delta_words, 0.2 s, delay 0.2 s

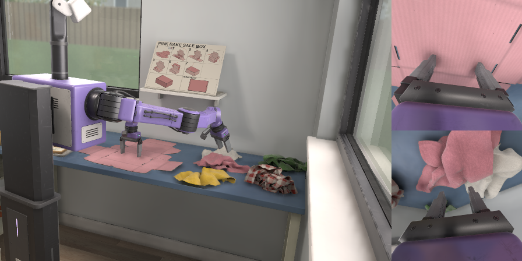R 188 524 1692, 39 87 30, -62 1 78, 54. L -312 614 1769, 0 100 0, -92 0 38, 94. Base. Camera 629, 2 25 97, 100 -7 0

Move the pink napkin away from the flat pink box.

R left 110 up 5 away 76 tipnear 4 ccw 6 tipleft 5 open 6 L down 7 tipaway 0 B500500500
